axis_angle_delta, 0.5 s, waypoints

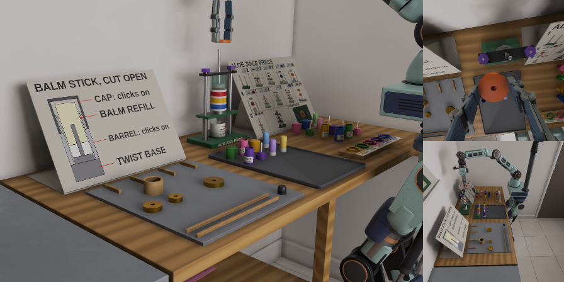R 609 243 370, 0 1 -100, 11 -99 -1, 55. Base. Camera -426 1430 441, 65 -72 -26, -74 -67 1

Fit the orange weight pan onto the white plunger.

position: 4.8 -4.3 -1.6; rotation: -0.07 -0.07 1.00 3.5; gripper: 4.7
base: 0.0 0.0 0.0
